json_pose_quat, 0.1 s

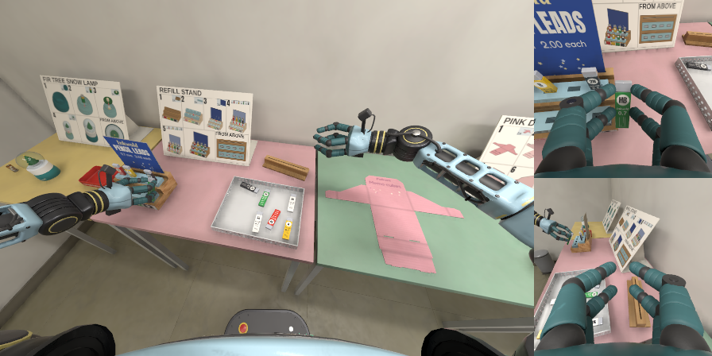R 575 -157 249, 43 86 -26, 90 -43 5, 16, tips 19 -16 131, 19 16 131, -19 16 132, -19 -16 131. L 484 392 121, 77 -28 -57, -33 -94 3, 18, tips 19 17 131, 19 -17 131, -19 -17 131, -19 16 131. Base. Head 1 49. Camera 131 1 583, 65 1 -76, 1 -100 0
{"right": {"position": [0.575, -0.157, 0.249], "rotation": [0.307, -0.664, -0.434, -0.526], "gripper": 0.016, "thumb": [0.019, -0.016, 0.131], "index": [0.019, 0.016, 0.131], "middle": [-0.019, 0.016, 0.132], "ring": [-0.019, -0.016, 0.131]}, "left": {"position": [0.484, 0.392, 0.121], "rotation": [0.089, 0.875, -0.143, 0.454], "gripper": 0.018, "thumb": [0.019, 0.017, 0.131], "index": [0.019, -0.017, 0.131], "middle": [-0.019, -0.017, 0.131], "ring": [-0.019, 0.016, 0.131]}, "base": [0.000, 0.000, 0.000], "head": [0.009, 0.861]}

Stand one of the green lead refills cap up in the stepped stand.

{"right": {"thumb": [0.019, -0.017, 0.131], "index": [0.019, 0.017, 0.131]}, "left": {"position": [0.515, 0.437, 0.128], "rotation": [0.083, 0.826, -0.122, 0.543], "gripper": 0.003, "thumb": [0.019, 0.013, 0.129], "index": [0.019, -0.009, 0.129], "middle": [-0.019, -0.010, 0.128], "ring": [-0.019, 0.009, 0.128]}}
